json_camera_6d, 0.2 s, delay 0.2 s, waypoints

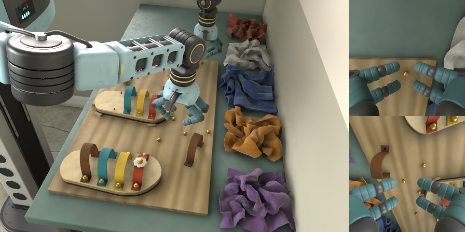R 13 10 810, -5 72 69, -93 -29 23, 30, tips 19 -23 109, 19 23 109, -19 23 109, -19 -23 109. L 109 -228 1159, -3 72 69, 99 12 -8, 20, tips 18 18 109, 19 -18 109, -19 -18 109, -19 18 109. Base. Camera 663, 4 -72 -69
{"right": {"position": [0.013, 0.010, 0.810], "rotation": [-0.365, 0.632, -0.684, -0.930, -0.286, 0.231], "gripper": 0.030, "thumb": [0.019, -0.023, 0.109], "index": [0.019, 0.023, 0.109], "middle": [-0.019, 0.023, 0.109], "ring": [-0.019, -0.023, 0.109]}, "left": {"position": [0.109, -0.228, 1.159], "rotation": [0.139, -0.679, 0.721, 0.990, 0.120, -0.078], "gripper": 0.020, "thumb": [0.018, 0.018, 0.109], "index": [0.019, -0.018, 0.109], "middle": [-0.019, -0.018, 0.109], "ring": [-0.019, 0.018, 0.109]}, "base": [0.000, 0.000, 0.000]}

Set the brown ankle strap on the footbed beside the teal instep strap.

{"right": {"position": [0.058, 0.051, 0.790], "rotation": [-0.430, 0.610, -0.666, -0.902, -0.319, 0.290], "gripper": 0.031, "thumb": [0.019, -0.024, 0.108], "index": [0.019, 0.024, 0.109], "middle": [-0.019, 0.024, 0.109], "ring": [-0.019, -0.023, 0.109]}, "left": {"position": [0.108, -0.228, 1.160], "rotation": [0.139, -0.679, 0.721, 0.990, 0.121, -0.077], "gripper": 0.021, "thumb": [0.018, 0.018, 0.109], "index": [0.019, -0.018, 0.109], "middle": [-0.019, -0.018, 0.109], "ring": [-0.019, 0.018, 0.109]}, "base": [0.000, 0.000, 0.000]}
